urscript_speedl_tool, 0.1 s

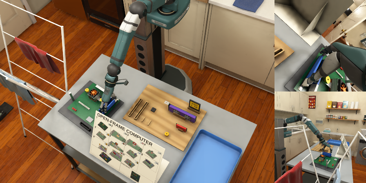R -304 1472 933, -2 100 -2, -54 -3 -84, 95, tips 16 -10 123, 21 100 126, 5 98 124. Base. Camera 1547, -8 82 57, 100 9 0

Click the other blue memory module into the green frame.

speedl(in_tool([0.003, 0.004, -0.075, 0.00, 0.00, 0.00]), a=5)
rq_move(14)
set_thumb([-0.007, 0.014, 0.011])
set_index([0.000, 0.000, 0.000])
set_middle([0.000, 0.000, 0.000])
set_base([0.000, 0.000, 0.00])
